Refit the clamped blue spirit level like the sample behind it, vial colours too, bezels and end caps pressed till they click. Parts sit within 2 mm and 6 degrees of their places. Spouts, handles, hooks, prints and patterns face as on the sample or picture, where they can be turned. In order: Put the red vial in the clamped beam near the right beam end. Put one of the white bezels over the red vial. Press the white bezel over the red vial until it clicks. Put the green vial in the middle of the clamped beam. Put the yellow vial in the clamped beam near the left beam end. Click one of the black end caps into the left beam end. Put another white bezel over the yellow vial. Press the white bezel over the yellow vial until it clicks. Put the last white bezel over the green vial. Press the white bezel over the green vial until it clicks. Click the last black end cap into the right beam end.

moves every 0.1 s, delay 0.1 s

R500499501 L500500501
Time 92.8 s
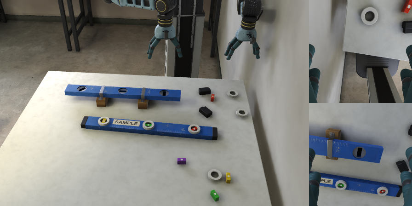C539 R510675548500600500600500508112t519434631i519566631m481566631r481434631e449623594 L597684560500600500400500492111t519566631i519434631m481434631r481566631e613655630

B501497497
B504490490
B507479480
B510468470
B513459461
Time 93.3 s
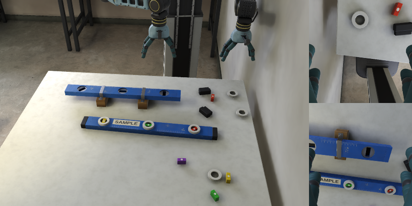C539 R501674547500600500600500504112t519434631i519566631m481566631r481434631e443623595 L588684555499600500400499496111t519566631i519434631m481434631r481566631e607655626

B515452454
B517446448
L501499502 B518441444
B518439441
B518439441
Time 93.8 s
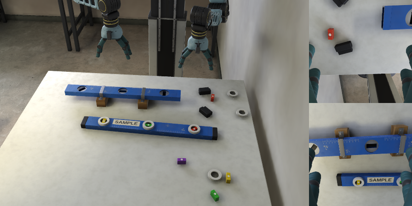C539 R450675548500600500599500485112t519434631i519566631m481566631r481434631e406622606 L538684539500600500401500515111t519566631i519434631m481434631r481566631e573655606

B518440442
B517443445
B516448450
B514455457
B512464465
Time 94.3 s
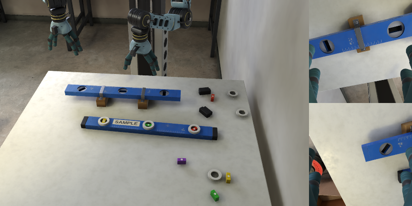C539 R397675560501600500594499465112t519434631i519566631m481566631r481434631e365622627 L481684533501600500407500535111t519566631i519434631m481434631r481566631e529655591

B509473474
B506483484
R504499500 B502493493
hold
hold
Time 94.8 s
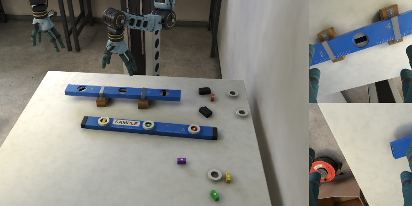C539 R380675567501600500591499458112t519434631i519566631m481566631r481434631e350623637 L462684534500600500409500542111t519566631i519434631m481434631r481566631e510655588

hold
hold
hold
hold
hold
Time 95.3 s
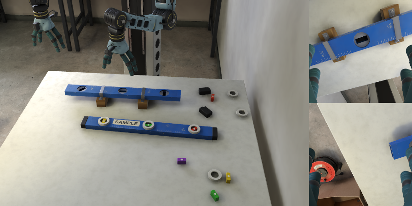C539 R380675567501600500591500458112t519434631i519566631m481566631r481434631e350623637 L462684534500600500409500542111t519566631i519434631m481434631r481566631e510655588

hold
hold
hold
hold
R501502501 L501502501
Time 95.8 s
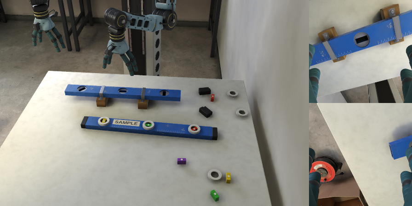C539 R381675567500600500591500458112t519434631i519566631m481566631r481434631e350623637 L463684534500600500409500542111t519566631i519434631m481434631r481566631e510655588

R501508501e500509499 L501508501e499508499
R501517501e500518499 L501517501e499517499
R501526501e501525499 L501526501e499525499
R500531500e501529500 L500532500e500527500
R500531500e501529499 L500531500e500527500
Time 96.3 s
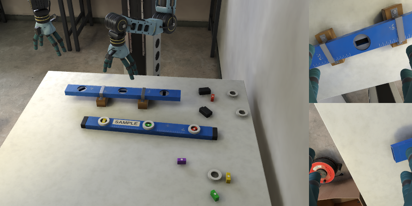C539 R381681567500600500591500458112t519434631i519566631m481566631r481434631e350627637 L463690534500600500409500542111t519566631i519434631m481434631r481566631e510659588

R501528501e501528499 L501528501e500527500
R501525501e500527499 L501525501e499527499
R501521501e499526499 L501521501e499527498
Re499518499 Le498519497
hold
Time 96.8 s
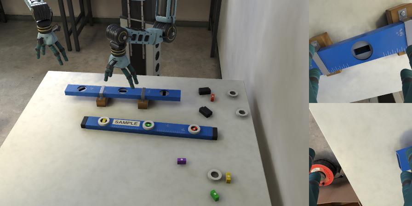C539 R381692567500600500591500458112t519434631i519566631m481566631r481434631e351639637 L462701534500600500409500542111t519566631i519434631m481434631r481566631e511670588

R501501501
hold
hold
Le503499497
Le510500489
R501499500e499505498 Le518500481
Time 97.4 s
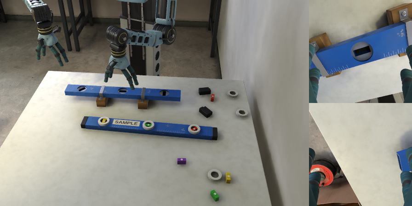C539 R381693567500600500591500458112t519434631i519566631m481566631r481434631e350641637 L462702534500600500409500542111t519566631i519434631m481434631r481566631e510673588

Re499508498 Le524501473
Re498510497 L501499500e526501469
Re498513497 Le525501467
R500499501e498516497 Le523502466
Re498517496 Le520502467
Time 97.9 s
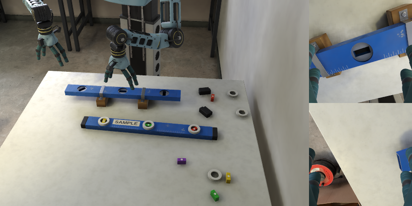C539 R381693567500600500591500458112t519434631i519566631m481566631r481434631e350644637 L462702534500600500409501542111t519566631i519434631m481434631r481566631e519673578

Re498518495 Le518502468
Re498519495 Le515502470
Re498519494 Le512502472
Re499518494 Le509503476
Re499517494 L501499501e507503479
